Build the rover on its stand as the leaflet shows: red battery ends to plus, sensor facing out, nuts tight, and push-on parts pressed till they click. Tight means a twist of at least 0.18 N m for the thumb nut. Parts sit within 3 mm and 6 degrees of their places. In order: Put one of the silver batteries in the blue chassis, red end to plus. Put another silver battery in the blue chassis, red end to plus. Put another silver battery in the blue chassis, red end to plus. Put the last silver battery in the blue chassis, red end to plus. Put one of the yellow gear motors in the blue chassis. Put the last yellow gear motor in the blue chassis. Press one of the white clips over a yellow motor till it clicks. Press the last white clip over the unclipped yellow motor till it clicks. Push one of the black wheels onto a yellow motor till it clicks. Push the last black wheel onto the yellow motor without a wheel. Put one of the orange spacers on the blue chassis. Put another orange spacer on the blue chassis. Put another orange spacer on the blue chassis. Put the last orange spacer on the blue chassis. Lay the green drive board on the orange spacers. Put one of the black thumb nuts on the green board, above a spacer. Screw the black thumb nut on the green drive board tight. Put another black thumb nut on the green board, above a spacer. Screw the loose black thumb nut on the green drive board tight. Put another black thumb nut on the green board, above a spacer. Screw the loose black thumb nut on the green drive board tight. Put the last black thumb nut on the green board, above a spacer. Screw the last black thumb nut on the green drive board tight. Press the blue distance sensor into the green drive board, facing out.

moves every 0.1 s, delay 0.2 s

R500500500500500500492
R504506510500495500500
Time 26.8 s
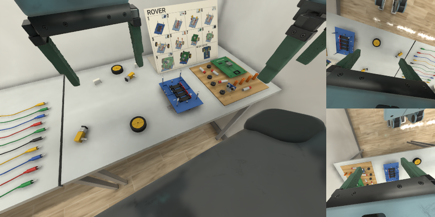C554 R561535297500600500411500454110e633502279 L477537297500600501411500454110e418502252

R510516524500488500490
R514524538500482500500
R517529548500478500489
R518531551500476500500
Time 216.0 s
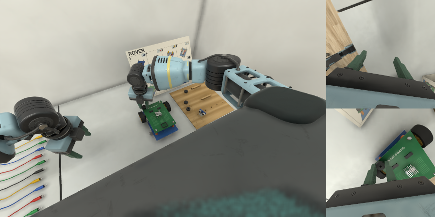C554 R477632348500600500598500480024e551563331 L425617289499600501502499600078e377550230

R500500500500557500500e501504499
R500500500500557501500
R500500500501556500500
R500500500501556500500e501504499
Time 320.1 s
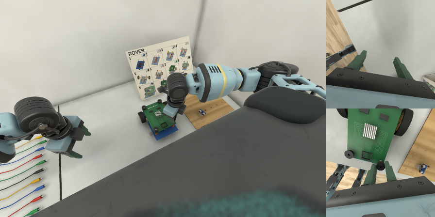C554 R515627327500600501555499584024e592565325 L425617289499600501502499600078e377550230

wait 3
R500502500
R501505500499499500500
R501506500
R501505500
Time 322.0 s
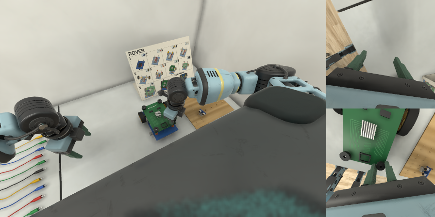C554 R516632327500600500558500582024e592568325 L425617289499600501502499600078e377551230

R501501501500556500500
R501501501500557500500
R501501500500558500500
R501501500501558500500
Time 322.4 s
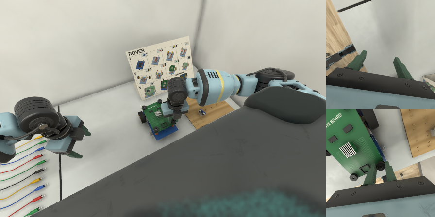C554 R516632327500600500599500512024e593570324 L425617289499600501502499600078e377551230

R501501500500557500500e501506497
R501501500500557500500
R501501500500557500500
R500501500500556500500
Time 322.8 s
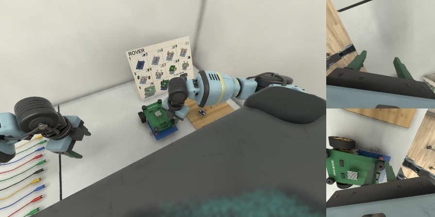C554 R516632327500600500574500432024e593574322 L425617289499600501502499600078e377551230

R500501500500557500500
R500501500500557500500
R500501500500556500500
R500501500501556500500e500508496
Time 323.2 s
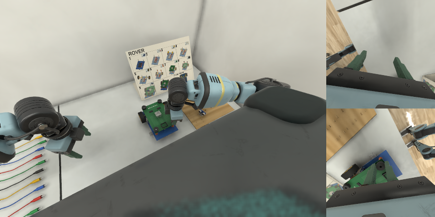C554 R516632327500600500497500400024e593578320 L425617289499600501502499600078e377550230

R500501500501557500500
R500501500500557500500
R500501500500556500500
R499501500500557500500
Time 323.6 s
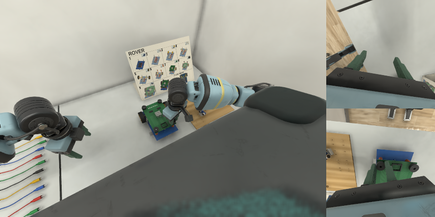C554 R516632326500600500422500437024e593582318 L425617289499600501502499600078e377550230

R499500500500557500500
R499500500501557500500e497511493
R499500501501557500500
R499500501500556501500
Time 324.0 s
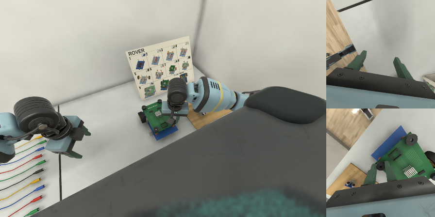C554 R516632326501600500402500517024e592588314 L425617289499600501502499600078e377550230

R499500501500556501500
R499500501501557501500
R499500501501549501510e495513491
R500500500501509500509
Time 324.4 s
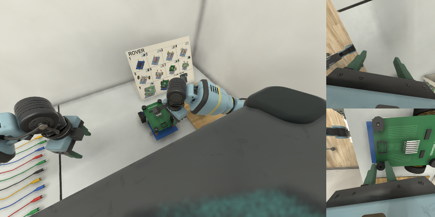C554 R516632327501600500448500586024e589594310 L425617289499600501502499600078e377551230

R500500499500466500500
R500500500500447500500
R501500500500444500500
R501500499500444500500
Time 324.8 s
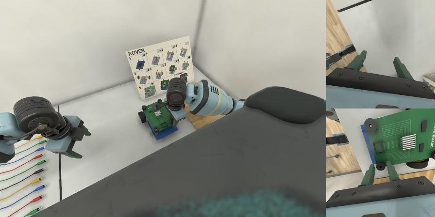C554 R516632326501600500444500583033e589595309 L425617289499600501502499600078e377550230

R501500499500444500500e505483510
R500500500500444500500
R501500500499444499500
R501501500499443499500
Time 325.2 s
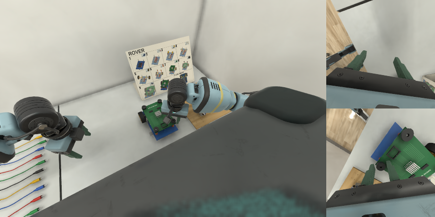C554 R516632326500600501401500512033e592589314 L425617289499600501502499600078e377551230

R501500501500444500500
R500500500500444500500
R500500500500443500500
R500500501500444500500
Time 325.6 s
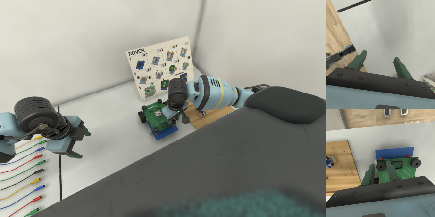C554 R516632327500600501426501433033e593583317 L425617289499600501502499600078e377551230

R501500501500444500500e501487507
R500500500500444500500
R500499500500444499500
R500499501500444499500
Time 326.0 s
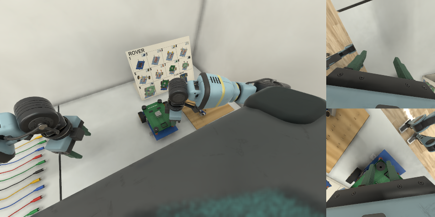C554 R516632327500600501502501400033e594578319 L425617289499600501502499600078e377550230

R500500501500444500500
R500500500500444500500
R499500500500443500500
R499500500500443500500
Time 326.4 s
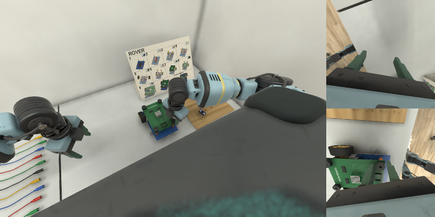C554 R516632327500600500576500435033e593574321 L425617289499600501502499600078e377550230

R499500500500444500500e498489504
R500500500500444500500
R500500500500444500500
R500501499500443499500
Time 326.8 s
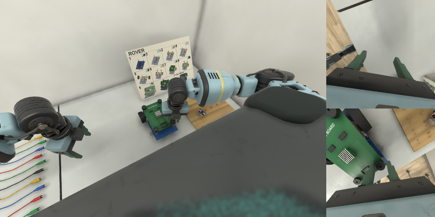C554 R516632327500600500599500515033e593571323 L425617289499600501502499600078e377551230

R499500499500444500500
R499499500500444500500
R500500500500448500500
R500500500500467500500
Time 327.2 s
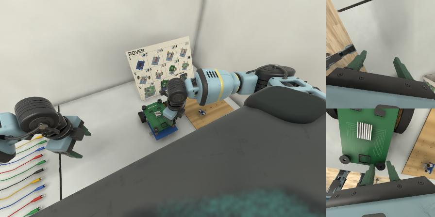C554 R516633327500600500554499584033e592568325 L425617289499600501502499600078e377551230

hold
R500500500500498500500
hold
hold
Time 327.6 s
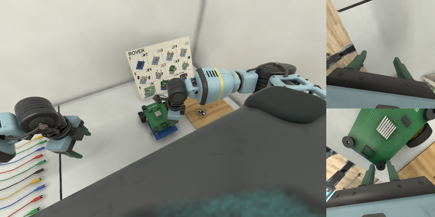C554 R516633327500600501517499599033e592566325 L425617289499600501502499600078e377551230

R500500500500524500467
R500500500500548500500e501504499
R501501500500556500500
R501500501500556500500
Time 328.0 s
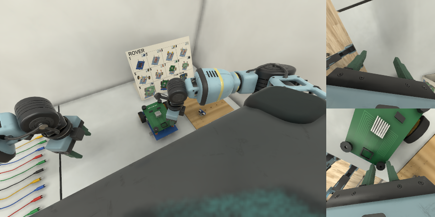C554 R516633327500600501540499592025e592567325 L425617289499600501502499600078e377551230

R501500501500556500500
R500500501500557500500
R501500501500557500500
R501500501500556500500e502505497
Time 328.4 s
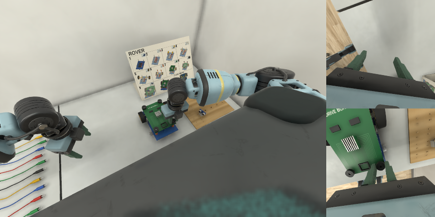C554 R516632327500600500595499531024e593570324 L425617289499600501502499600078e377550230

R501500500500556500500
R501500500501557500500
R501500500501556500500
R501500500500556500500
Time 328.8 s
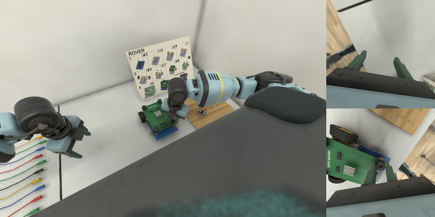C554 R516632327500600500585500448024e593573322 L425617289499600501502499600078e377550230

R501500500500556500500e501507496
R501500500501557500500
R501500500501557500500
R501500500501557500500
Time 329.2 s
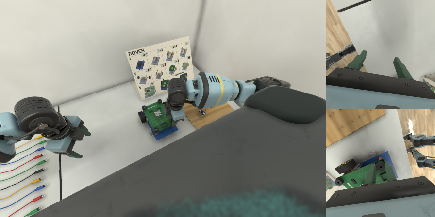C554 R516633327500600500518500402024e593577320 L425617289499600501502499600078e377551230

R501500500501556500500
R500500500501556500500e500508496
R500500500500556500500
R500500500500556500500
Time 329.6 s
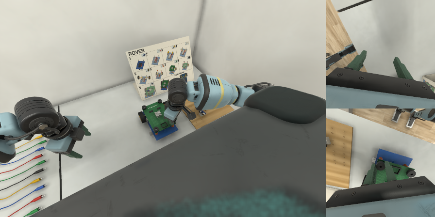C554 R516633327500600500437500422024e593582318 L425617289499600501502499600078e377551230

R500500500500556500500
R500500500500557500500
R499500500501557500500
R499500500501556500500e496512493
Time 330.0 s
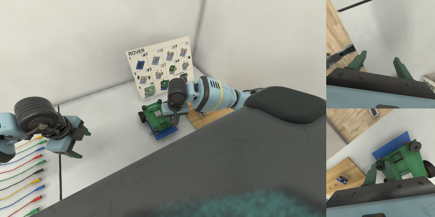C554 R516633327500600500400500496024e592586315 L425617289499600501502499600078e377550230

R499500500500556501500
R499500500500556501500
R499500500500556501500
R499499501501549501510
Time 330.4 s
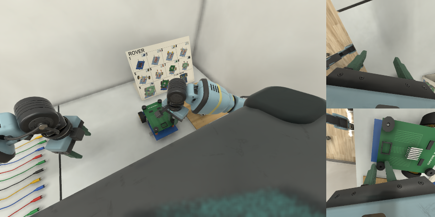C554 R516633327501600500432500573024e590592311 L425617289499600501502499600078e377550230

R499499500501509500509e499500500
R500500499500466500500
R501500500500447500500
R501501499500444500500
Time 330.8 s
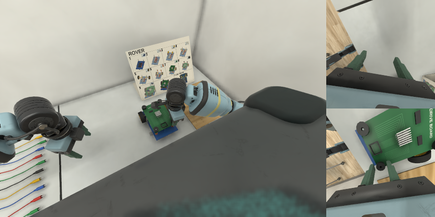C554 R516632327501600501462500593033e588597308 L425617289499600501502499600078e377551230

R500500500500444499500
R501500500500444499500
R501500500499443500500
R501500500499444500500e504484509
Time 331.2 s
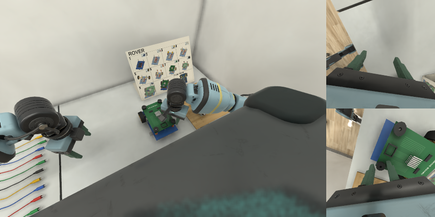C554 R516633327501600501406500533033e591590313 L425617289499600501502499600078e377551230

R501500500500444500500
R501500500500444500500
R500500500500444499500
R500500501500443499500
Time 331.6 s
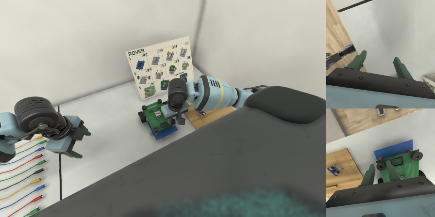C554 R516633327500600501413500451033e593584316 L425617289499600501502499600078e377551230

R500500501500443500500
R500500501499444500500
R500499500500444500500
R500500500500444500500
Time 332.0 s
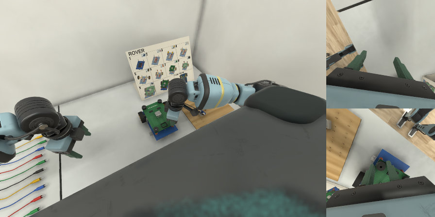C554 R516633327500600501480501402033e593580319 L425617289499600501502499600078e377551230

R500500500500443500500e500488506
R500500501500444500500
R500500501500444500500
R500500500500444500500
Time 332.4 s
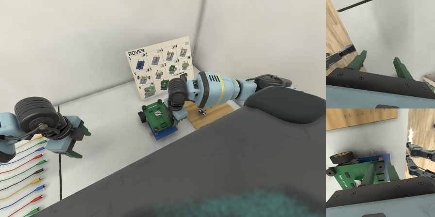C554 R516633327500600500561500421033e593575321 L425617289499600501502499600078e377551230

R499499500500444500500
R499499500500444500500
R499500500500444500500
R500500500500443500500
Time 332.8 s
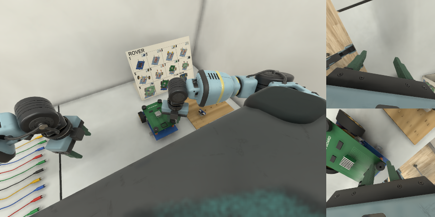C554 R516633327500600500600500493033e593572323 L425617289499600501502499600078e377551230

R500500499500444500500e498490505
R500500499500444500500
R500500500500444500500
R500500500500447500500
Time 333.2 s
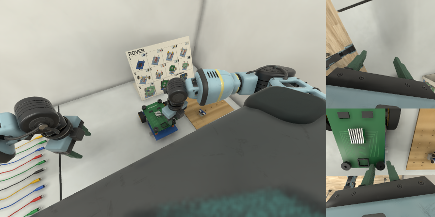C554 R516632327500600500571500571033e592568324 L425617289499600501502499600078e377550230

R500500500500467500500
hold
R500500500500498500500
hold
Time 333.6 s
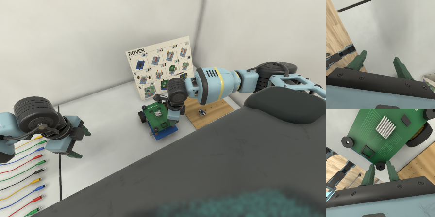C554 R516632327500600500517500599033e592565325 L425617289499600501502499600078e377550230

hold
R500500500500524500467
R500500500500548500500
R500501500500556500500
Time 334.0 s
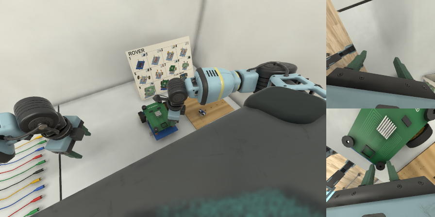C554 R516632327500600500521500598033e592565325 L425617289499600501502499600078e377550230

R500501501500557500500e501505497
R500501501500557500500
R500501501500556500500
R501501501501556500500
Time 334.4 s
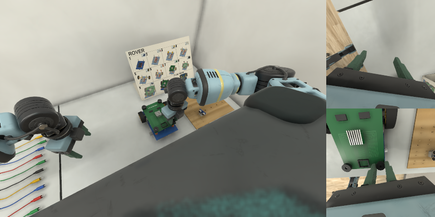C554 R516633327500600500587500550024e592569324 L425617289499600501502499600078e377551231

R501501501501557500500
R501501501500557500500
R501501501500557500500e501506497
R501501501500556500500
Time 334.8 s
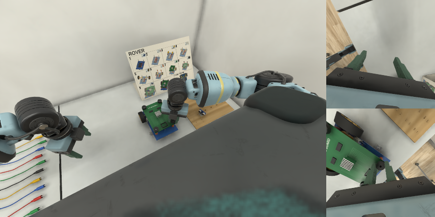C554 R516633327500600500594500467024e593572323 L425617289499600501502499600078e377551231

R501501500500556500500
R501500500501556500500
R502500500501557500500
R501500500500557500500e500508496
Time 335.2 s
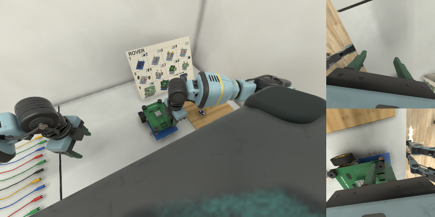C554 R516633327500600500538500407024e593576321 L425617289499600501502499600078e377551230

R501500500500556500500
R501500500500556500500
R501500499500557500500
R501500499500557500500
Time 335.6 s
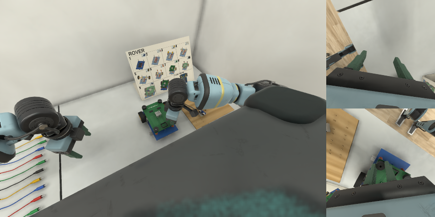C554 R516633327500600501455500411024e593580319 L425617289499600501502499600078e377551230

R500500499500556500500e498510495
R500500499500556500500
R500500499500556500500
R499500500500556501500
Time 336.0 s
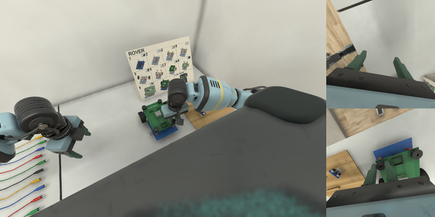C554 R516633327500600501403501475024e592585316 L425617289499600501502499600078e377550230

R499500500500556501500e497512492
R499500500500557501500
R499500500500557501500
R498500501501557501500
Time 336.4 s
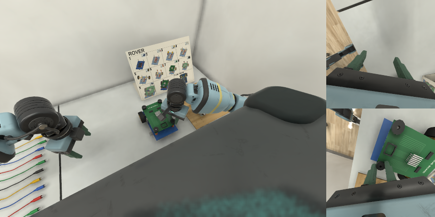C554 R516633327501600500417500556024e591590313 L425617289499600501502499600078e377551230

R499500501501548501510e495512491
R499500500500508500509
R500500500500467500500
R500500500500447500500
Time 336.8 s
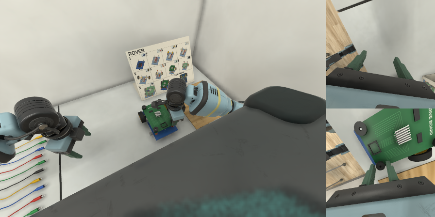C554 R516633327500600500475500597034e589597308 L425617289499600501502499600078e377551230

R501500499500443500500
R501500499500444500500
R501500500500444500500
R500500500500443500500e504484510
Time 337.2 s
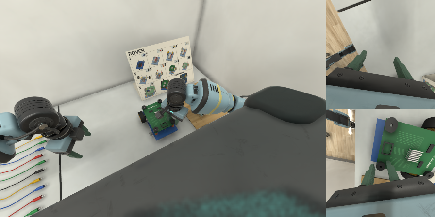C554 R516633326501600501415500552033e590592312 L425617289499600501502499600078e377551230

R501500500500443500500
R501499501500444500500
R500500501499444499500
R500500500500444499500
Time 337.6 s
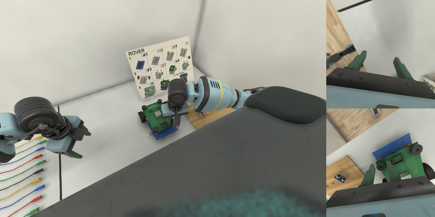C554 R516633326500600501405500470033e593585316 L425617289499600501502499600078e377550230

R501500500500444500500
R501500500500444500500
R500500501500443500500
R500500501500444500500e500487507
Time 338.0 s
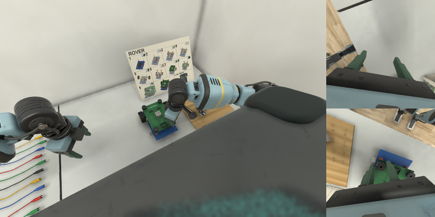C554 R516633327500600501460501408033e593581318 L425617289499600501502499600078e377550230

R500500501500444499500
R500500500500444499500
R499499500500444500500
R500500500500443500500
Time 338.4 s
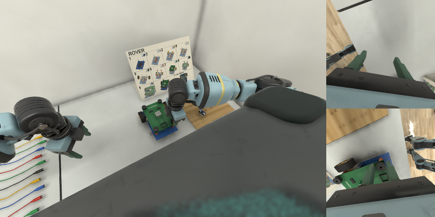C554 R516633327500600501542500409033e593576321 L425617289499600501502499600078e377550230

R500500500500443500500
R499500500500444500500
R499500500500444500500
R500500500500444499500
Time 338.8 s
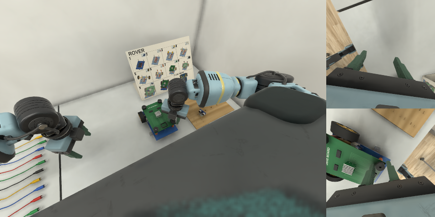C554 R516633327500600501596500473033e593572322 L425617289499600501502499600078e377550230

R500500500500444499500
R499500500500443500500e498489504
R500500499499443500500
R500499500500444500500
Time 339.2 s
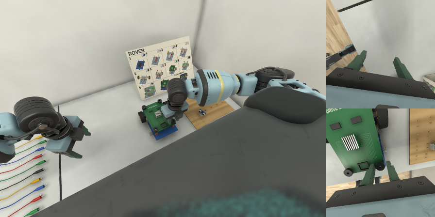C554 R516633327501600501584499554033e592569324 L425617289499600501502499600078e377550230

R500500500500448500500
R500500500500468500500
R500500500500488500500
hold
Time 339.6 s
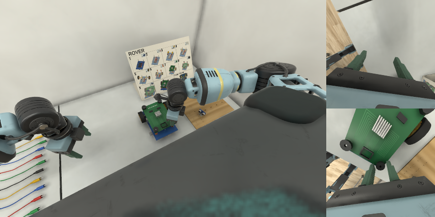C554 R516633327500600501521499598033e592566325 L425617289499600501502499600078e377551230

hold
R500500500500524500467
R500501500500548500500
R500501501500556500500
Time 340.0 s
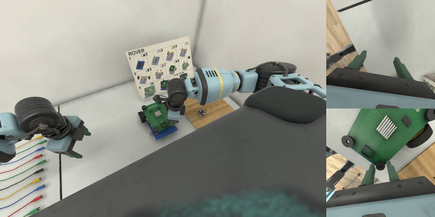C554 R516633327500600501521499598032e592566326 L425617289499600501502499600078e377551230

R500501501500557500500e501506498
R501501501500557500500
R501501501500557500500
R501501501500556500500
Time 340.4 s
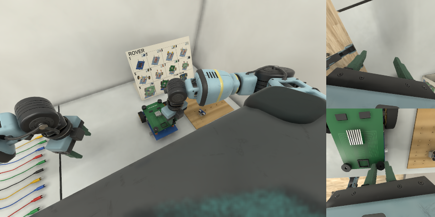C554 R516633327501600500587500550023e592568324 L425617289499600501502499600078e377551231

R501501501500557500500
R501501501501557500500
R501501501501556500500e501506497
R501501501500556500500
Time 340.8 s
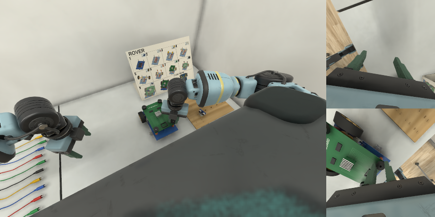C554 R516633327500600500594500467023e593572323 L425617289499600501502499600078e377551230

R501501500500557500500
R501501500501557500500
R502501500500556500500
R501500500500556500500e501507496
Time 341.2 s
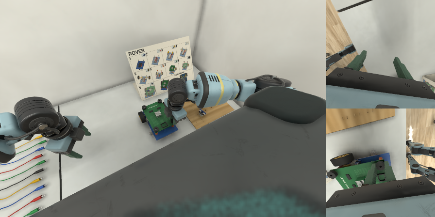C554 R516633327500600500537500407023e593576321 L425617289499600501502499600078e377551230

R501500500500556500500
R501500499500556500500
R501500499500556500500
R501500499500557500500
